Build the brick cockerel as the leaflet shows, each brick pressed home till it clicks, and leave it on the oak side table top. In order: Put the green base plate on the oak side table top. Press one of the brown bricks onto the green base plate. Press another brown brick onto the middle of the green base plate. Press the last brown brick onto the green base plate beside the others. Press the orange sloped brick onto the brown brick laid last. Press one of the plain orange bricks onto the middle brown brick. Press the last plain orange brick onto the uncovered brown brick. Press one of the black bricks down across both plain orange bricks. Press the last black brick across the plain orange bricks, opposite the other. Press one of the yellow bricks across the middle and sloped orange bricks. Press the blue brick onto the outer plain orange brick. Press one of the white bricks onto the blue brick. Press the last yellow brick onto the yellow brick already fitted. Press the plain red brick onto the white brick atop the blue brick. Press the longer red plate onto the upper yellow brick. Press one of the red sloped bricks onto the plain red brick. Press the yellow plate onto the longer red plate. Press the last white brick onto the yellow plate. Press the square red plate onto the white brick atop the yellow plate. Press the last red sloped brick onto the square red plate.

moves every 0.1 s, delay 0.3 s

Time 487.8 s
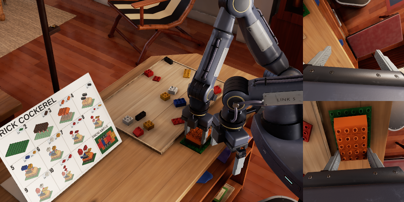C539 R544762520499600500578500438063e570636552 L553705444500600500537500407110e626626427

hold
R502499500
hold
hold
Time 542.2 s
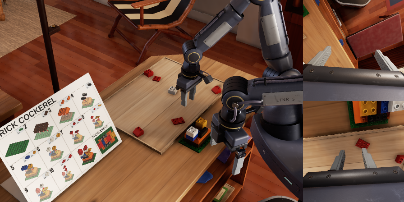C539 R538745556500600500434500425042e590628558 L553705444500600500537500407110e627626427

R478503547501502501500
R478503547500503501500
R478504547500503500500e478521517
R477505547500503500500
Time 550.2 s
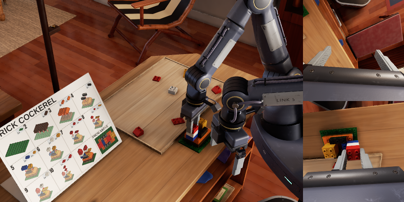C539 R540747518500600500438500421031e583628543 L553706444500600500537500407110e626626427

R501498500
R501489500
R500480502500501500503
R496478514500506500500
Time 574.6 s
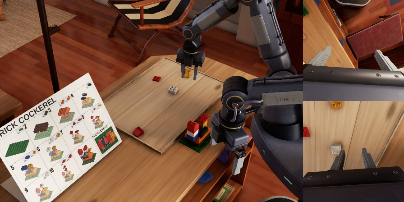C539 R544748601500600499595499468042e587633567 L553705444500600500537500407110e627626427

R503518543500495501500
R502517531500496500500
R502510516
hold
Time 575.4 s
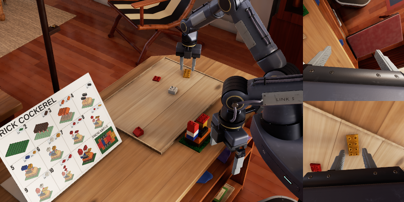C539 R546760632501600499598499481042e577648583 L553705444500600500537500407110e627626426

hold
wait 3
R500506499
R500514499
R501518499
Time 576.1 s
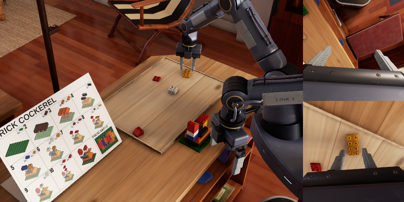C539 R546760632500600500598500481042e577648583 L553705444500600500537500407110e627626426

R501516500
R501509500
hold
hold
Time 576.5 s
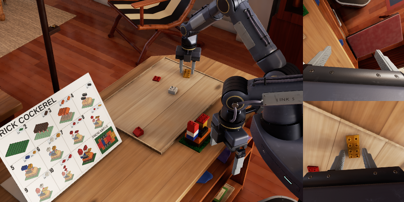C539 R546765632500600500598500481042e575651584 L553705444500600500537500407110e627626426

R502498499500500500460
R501499499500500500460
R501499500500500500460
hold
R501499500500500500469
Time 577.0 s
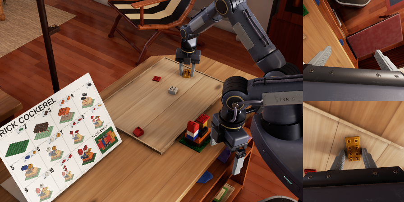C539 R546767632500600500598500481042e575652585 L553705444500600500537500407110e627626426

R501499499
R501498499
R501495499
R502491497
R502484486500502500500
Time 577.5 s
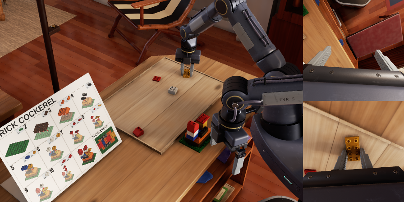C539 R545767632500600500598500481031e574652585 L553705444500600500537500407110e627626426

R503478472500504500500
R504478459500506500500
R504480453500507500500
R504482449500507500500
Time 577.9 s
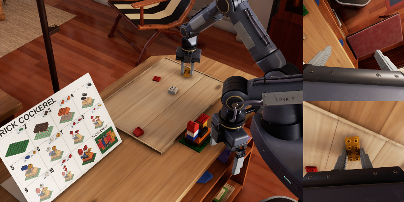C539 R546765631500600500598500480031e576649583 L553705444500600500537500407110e627626426

R504483449500507500500
R505485449499507500500
R504485449499507500500
R504486450500507500500
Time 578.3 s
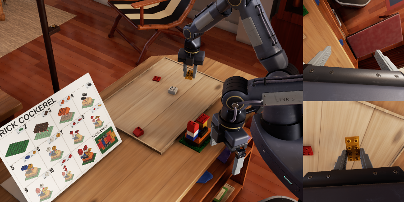C539 R547755610500600500596500471031e582637572 L553705444500600500537500407110e627626426

R504485448500507500500
R505486449499507500500
R505487450499507500500
R504487449500507499500
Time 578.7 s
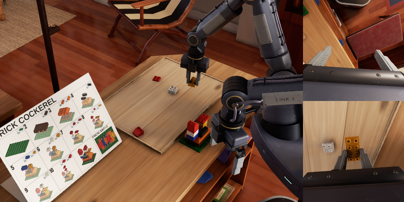C539 R548749589500600500592500461031e591629564 L553705444500600500537500407110e627626427

R504488448500507499500
R504489448499507500500
R505491448499507500500
R505494447499507500500
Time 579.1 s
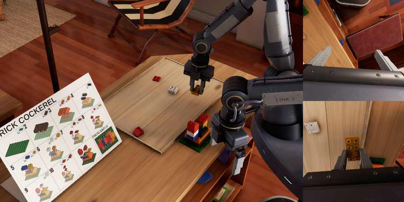C539 R549744567500600500588500452031e600626561 L553705444500600500537500407110e627626427

R505497449500507500500
R504504459500506500500
R503510471499504500500
R502509485
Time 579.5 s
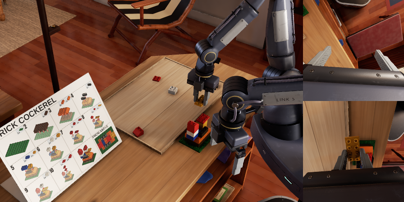C539 R551740545500600500582500443031e603625560 L553705444500600500537500407110e627626427

R502503494499501500500
hold
hold
hold
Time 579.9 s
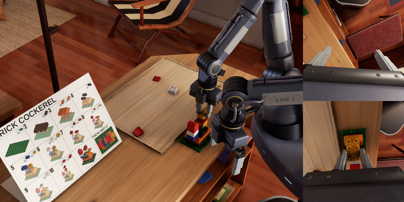C539 R551743532500600500579500439031e597625557 L553705444500600500537500407110e627626427

hold
R500503501
R500506502
R501506502
R501506501
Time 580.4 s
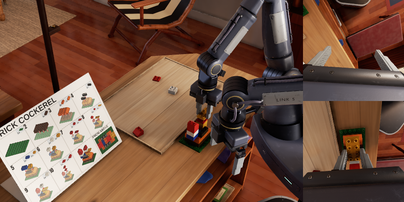C539 R552743532500600500579499438031e597625557 L553705444500600500537500407110e627626427

R501506500e493500493
R501507500
R501511500
R501514500
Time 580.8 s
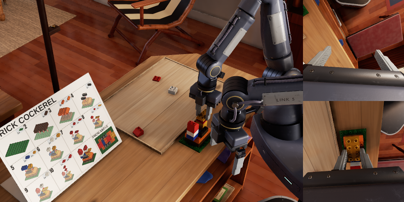C539 R551746533500600500579499438031e594626556 L553705444500600500537500407110e627626427

hold
hold
R502513500
R502516500
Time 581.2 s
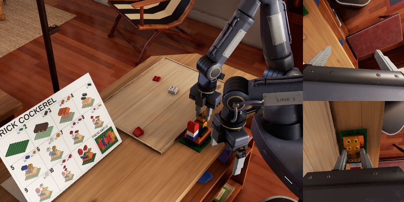C539 R551747533500600500579500438031e593625554 L553705444500600500537500407110e626626427

hold
hold
R501520500
R501522500
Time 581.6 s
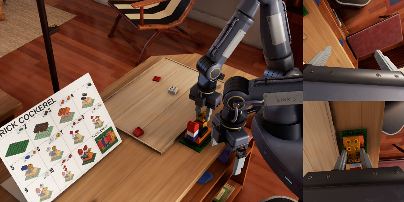C539 R551747533500600499579500438031e592626554 L553705444500600500537500407110e626626427

R499500500500500500500 L499500500
hold
hold
R502501500
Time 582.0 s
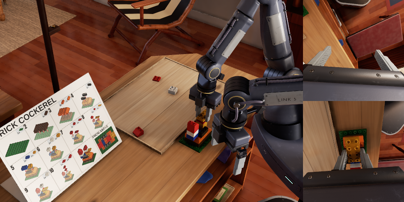C539 R551747533501600499579499438031e592626554 L554705444500600500537500407110e626626427

hold
hold
R502499500
R502497500
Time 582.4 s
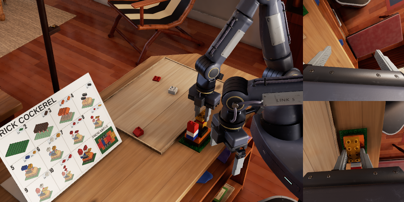C539 R551747533500600499579499438031e593626554 L553705444500600500537500407110e627626426

hold
hold
L501500500
R501499500
hold
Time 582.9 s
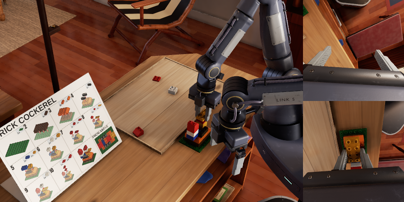C539 R551747533500600499579499438031e593626555 L553705444500600500537500407110e627626426

R501499500
hold
R502500501
R502500501
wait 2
R502499499
R503500499500499500500
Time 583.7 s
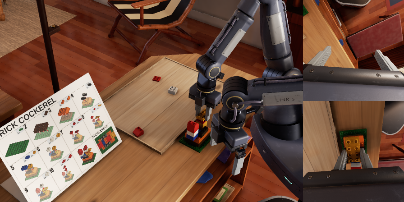C539 R551746533500600499579499438031e594625555 L553705444500600500537500407110e627626427

R502501499
R501503499
R501505500
R501507500
R501511500
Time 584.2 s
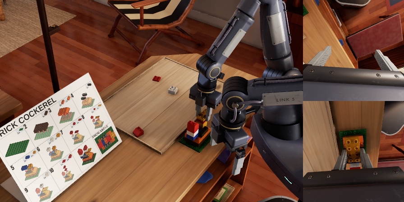C539 R552747533501600499579499439031e594626555 L553706444500600500537500407110e627626427

R501514500
hold
hold
hold
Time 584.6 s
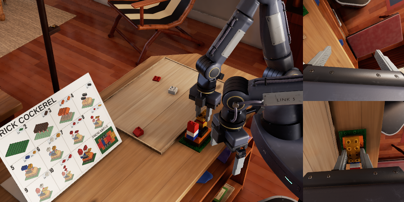C539 R552747533501600499579498439031e592626554 L553705444500600500537500407110e626626427

hold
R501517500
R501520500
R501521500
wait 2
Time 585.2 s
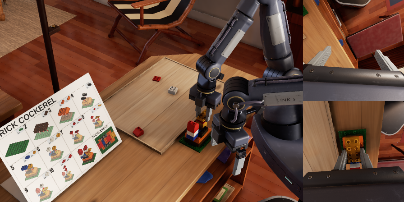C539 R552747533501600499579498439031e592626554 L553706444500600500537500407110e626626427

hold
R502511501
R502514501
R502513501
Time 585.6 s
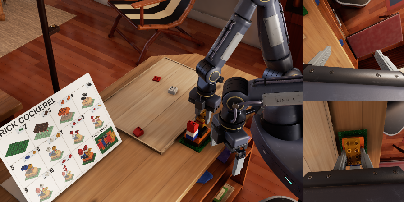C539 R551751532500600499579500439032e590627553 L553706444500600500537500407110e626626427

hold
hold
R503505501
R503500501500500499511
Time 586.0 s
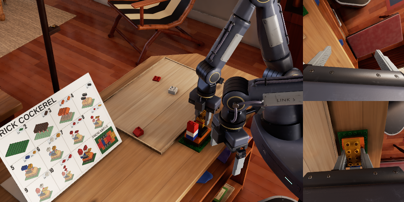C539 R551752532500600499579500439031e588627552 L553705444500600500537500407110e626626427

hold
hold
R502499500
R501497500
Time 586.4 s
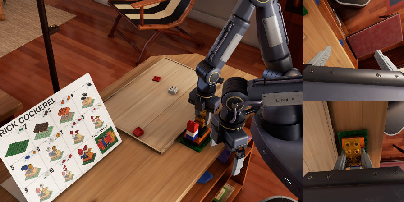C539 R551752533500600499579499439031e589627552 L553706444501600500537500407110e626626427

R501487500
R500476501
R497471508500499500500
R494475518500498500500
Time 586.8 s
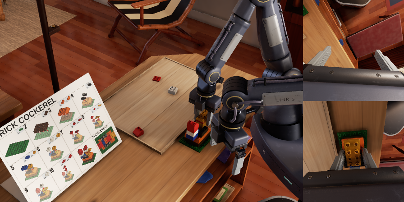C539 R552751533501600499579499439043e589627553 L553705444500600500537500407110e627626427

R489486531500497500500
R485497541500497500500
R484505546500497500500
R484508547501496501500
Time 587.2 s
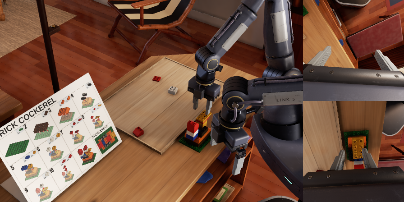C539 R550741536501600499580499440043e599625558 L553705444500600500537500407110e627626427

R484511546501496501500
R484512545501496500500
R484513545501496500500
R484513546501496501500
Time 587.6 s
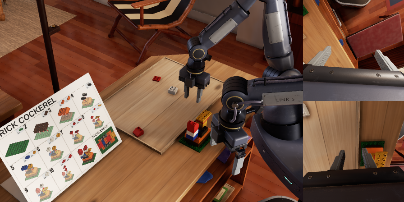C539 R542742557500600499583499445043e597626559 L553705444500600500537500407110e627626427

R485514545500496501500
R484515545500496501500
R485516543501496500500
R486517540501496500500
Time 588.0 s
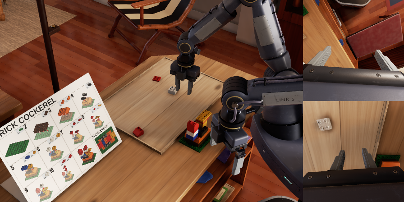C539 R535748577501600499586499450043e586630561 L553706444500600500537500407110e627626427

R489518532
R493517522500498501500
R497510510
R500503503
